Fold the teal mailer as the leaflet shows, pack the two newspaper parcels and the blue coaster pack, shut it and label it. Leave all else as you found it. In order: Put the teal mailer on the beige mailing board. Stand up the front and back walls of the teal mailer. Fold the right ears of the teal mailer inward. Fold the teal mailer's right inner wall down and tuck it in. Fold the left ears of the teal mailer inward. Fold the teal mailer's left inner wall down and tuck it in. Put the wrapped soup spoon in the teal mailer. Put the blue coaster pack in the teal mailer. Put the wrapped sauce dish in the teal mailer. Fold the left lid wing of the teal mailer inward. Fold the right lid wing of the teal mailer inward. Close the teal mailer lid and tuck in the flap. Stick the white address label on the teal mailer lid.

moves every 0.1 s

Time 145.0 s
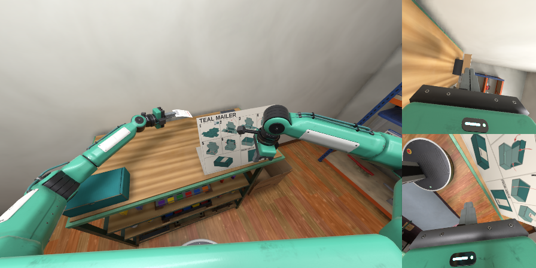C545 R557622328500600500510500599000e643575293 L461626413573520566519402510000e380612292

B468539576
B468539577
B469538575
B471536570
B475532562
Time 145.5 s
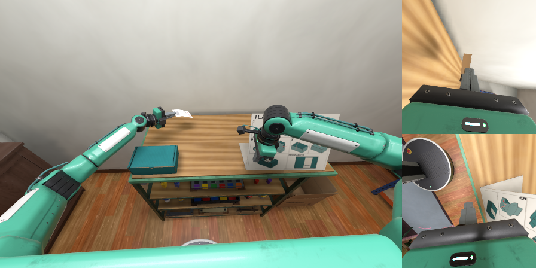C545 R558622329500600500510500599000e644575293 L462626413573520566518402509000e382612293

B479528553
B484522542
B489515529
B494507515
hold
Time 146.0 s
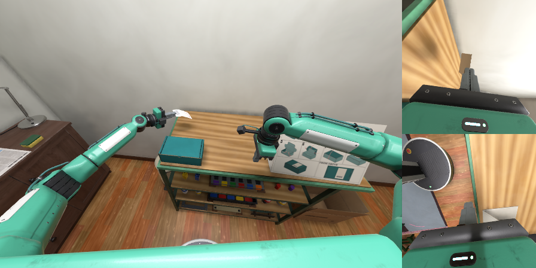C545 R558622328500600500510500599000e643575293 L461626413573520566519402510000e381612293

hold
hold
hold
hold
hold
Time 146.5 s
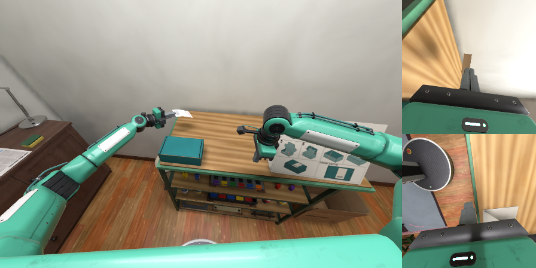C545 R557622328500600500510500599000e642575293 L461625413573520566519402510000e380612292

hold
hold
L501498495500498500500
L502497491500495500500
L503496489500494500500
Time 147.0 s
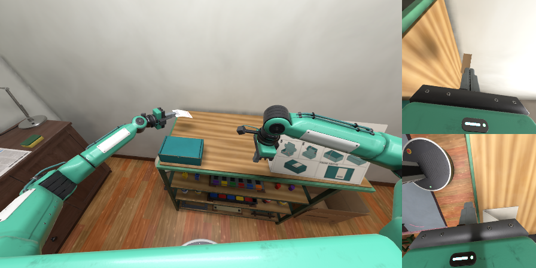C545 R557622328500600500510500599000e642575293 L461625411570521568519402510000e377610291

L503496488500495500500e488479504
L508495486500497500500e495491501
L512495484501498499500e509523491
L506496486500495499500e522551481
L500499484499490500500e528559475
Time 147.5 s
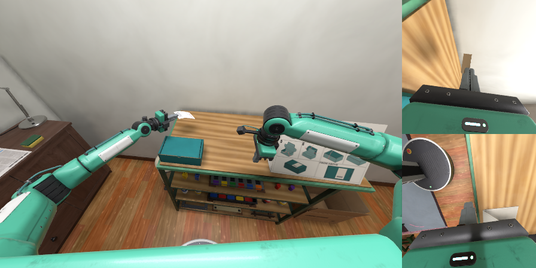C545 R557622328500600500510500599000e642575293 L465623405565520573517402511000e376614287

L501497481500488500500e533556473
L505496478501488500500
R488498511 L508497473501486500500
R471496529 L510498468500483500500
R458495540 L510500464500480500500
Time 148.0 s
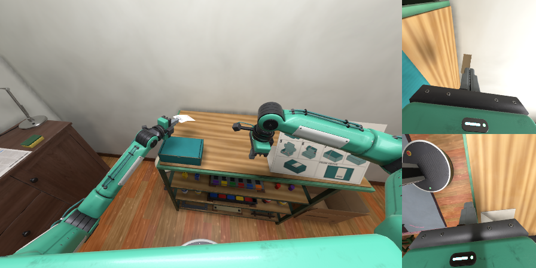C545 R552621334500600500510500599000e636576300 L468622393545521587514402516000e397643270

R453496542 L510502463501480500500e573543458
R451496539500501500500 L511504461501480500500e575534456
R450497536 L511505461501480500500e576525455
R448499534 L511507461500480500500e577517452
R446501532 L511510462500481500500e571508453
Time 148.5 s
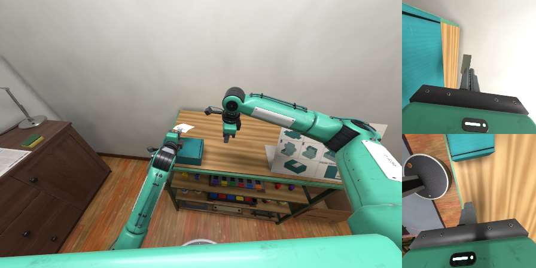C545 R527620355500600499511501599000e611578321 L473624373511520597507402520000e435659245

R444502530 L511512462500482500500e562501454
R443504528 L510514463500482501500e547498459
R442504525 L507510472501486501500e528497474
R441505523 L503504487
R441507521 L500500497
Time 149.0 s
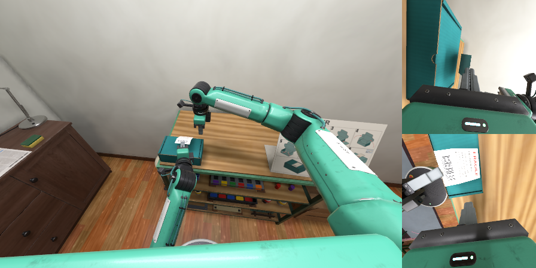C545 R497621370500600500511500599000e580578332 L477630358485520597503402521000e454659226

R440508519
R455506513
R479502505
L501499499500500500500
L501499499
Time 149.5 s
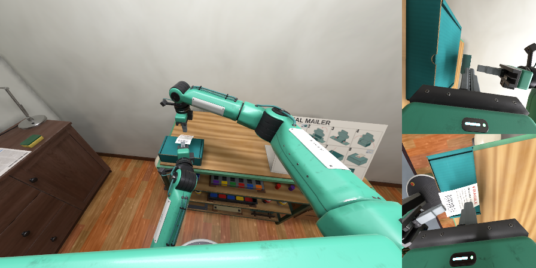C545 R480624376500600500511500599000e562577333 L478630358485520597503402521000e455659226

L499499499
hold
R498500499
R498500499 L497500499
R498500499
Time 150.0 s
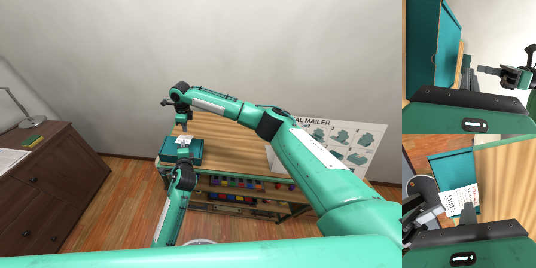C545 R479624376500600500511500599000e561577333 L477630358485520597503402521000e455659226

hold
hold
R500507501e498501500 L499508496
R501516503500501500500e499505499 L499517493
R500521502 L499522491
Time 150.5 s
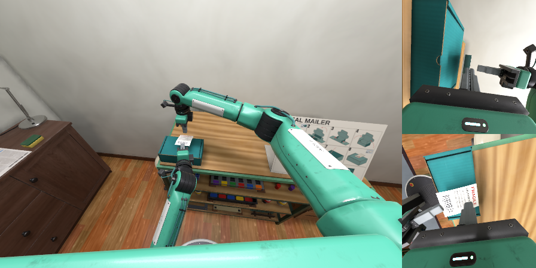C545 R479628377500600500512500599000e561578333 L477633357485520597503402521000e454659223

R500522500 L500522492
R499524499 L500522492e497499490
R500526499 L500519492
R499526499 L499512495
R499523499 L499504498
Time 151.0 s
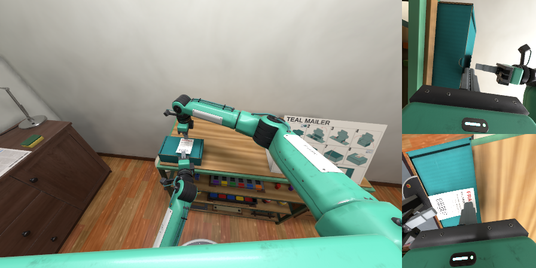C545 R480641377500600500512500599000e560585332 L477644354485520597503402521000e453659217

R499518498 L499500499
R499511499
R500506499
hold
hold
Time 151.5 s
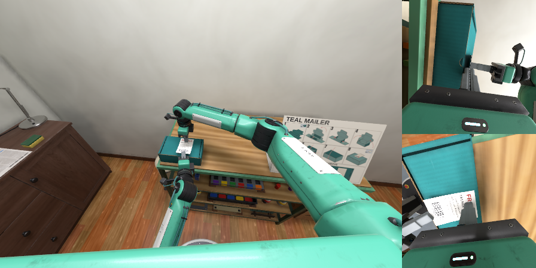C545 R479645378500600501512499599000e560587332 L477644354485520597503402521000e453659217

L499500499500500500510
L499500499500500500509
hold
hold
L498499493
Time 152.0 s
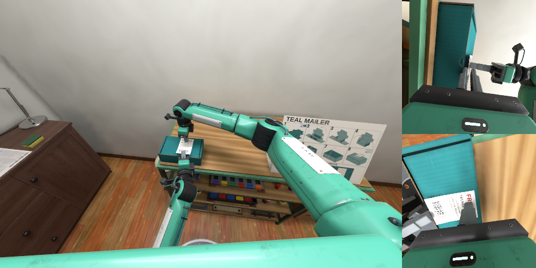C545 R479645378500600501512500599000e560587332 L477644354485520597503402521008e453659217

L497498483
L497494471500500500540
L499487462500500500540e497495471
R499501497 L502481458500500500536e498493468
R499492494 L503479457e501491467
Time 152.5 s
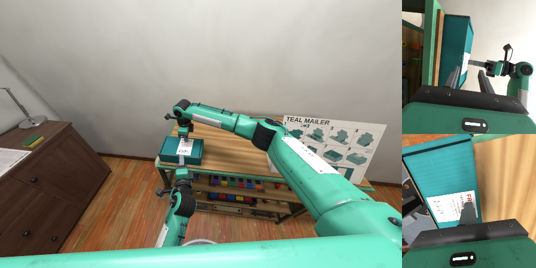C545 R480645378500600501512499599000e560587332 L477639338485520597503402521050e452656203

R498488485 L503478455e503488465
R497488473 L503476453e502486463
R496497471 L503481463
R497507483 L501491482
R498513495
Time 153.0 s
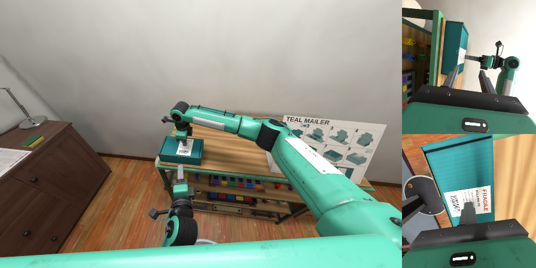C545 R478643368500600501512499599000e563588332 L479629320485520597503402521051e452650186

R498513499
R499508499
hold
R499500497
R499491496e501493502
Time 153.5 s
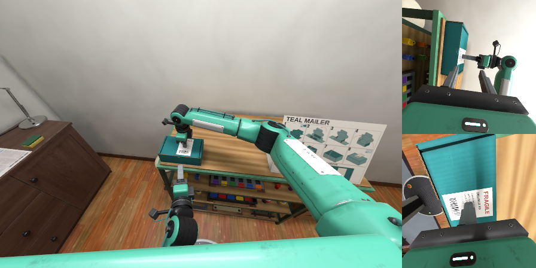C545 R478646368500600501512499599000e563590331 L479629320485520597503402521051e452650186

R498486487
R496487474
R496498471
R497507483
R498512495
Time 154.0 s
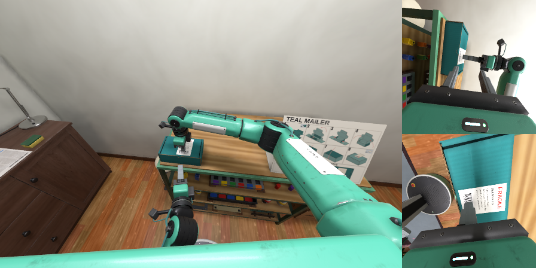C545 R477643358500600500512500599000e565589331 L479629320485520597503402521051e452650186

R499513499
R499510498
hold
hold
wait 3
L500500499
